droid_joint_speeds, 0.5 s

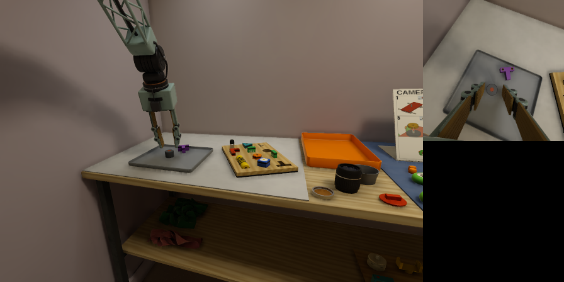R joints -12 60 69 0 34 -2, 1085 227 76, 29 6 -95, 25 -97 1, 54. Torso joints 144. Base. Camera 323 -232 327, 91 31 -29, 32 -95 -4

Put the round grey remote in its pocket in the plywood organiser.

[-0.01, 0.01, 0.00, 0.00, -0.02, 0.00, 0.69, 0.000, 0.000, 0.000, 0.000]
